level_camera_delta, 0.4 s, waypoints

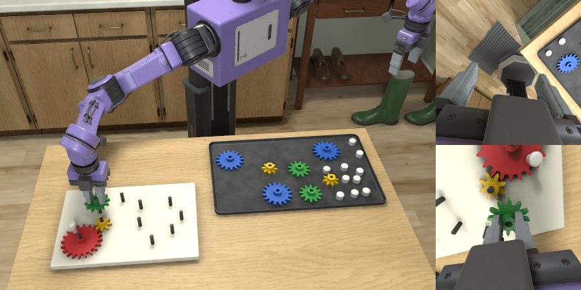R -336 958 818, 0 100 0, -100 0 5, 22. L 566 787 1205, 0 100 0, -75 0 -66, 94. Base. Camera 1912, 0 68 73, 100 1 0

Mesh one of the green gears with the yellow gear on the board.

R501513500500500500478 B500500500
